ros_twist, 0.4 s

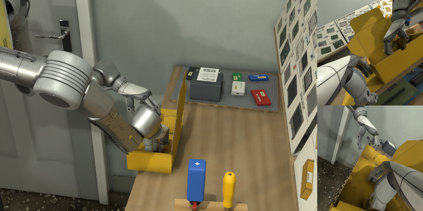R 593 65 18, 1 0 -100, 16 99 0, 50, tips 13 17 134, 26 84 135, 6 83 135, -11 44 71. L 528 243 30, 35 -19 -92, -92 11 -37, 55, tips 13 -16 134, 25 -87 136, 7 -86 135, -11 -44 72. Base. Camera 809 -995 880, -16 83 -53, 98 18 -1

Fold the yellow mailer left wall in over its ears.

right_twist: {linear: {x: -0.001, y: -0.001, z: 0.001}, angular: {x: 0.00, y: 0.00, z: 0.00}}
right_gripper: {position: 0.035}
right_thumb: {thumb_x: 0.000, thumb_y: 0.003, thumb_z: 0.001}
right_index: {index_x: 0.000, index_y: 0.000, index_z: 0.000}
right_middle: {middle_x: 0.000, middle_y: 0.000, middle_z: 0.000}
right_ring: {ring_x: 0.000, ring_y: 0.000, ring_z: 0.000}
left_twist: {linear: {x: -0.019, y: 0.049, z: -0.045}, angular: {x: 0.19, y: -0.41, z: 0.30}}
left_gripper: {position: 0.054}
left_thumb: {thumb_x: 0.000, thumb_y: 0.000, thumb_z: 0.000}
left_index: {index_x: 0.000, index_y: 0.000, index_z: 0.000}
left_middle: {middle_x: 0.000, middle_y: 0.000, middle_z: 0.000}
left_ring: {ring_x: 0.000, ring_y: 0.000, ring_z: 0.000}
cmd_vel: {linear: {x: 0.000, y: 0.000}, angular: {z: 0.000}}
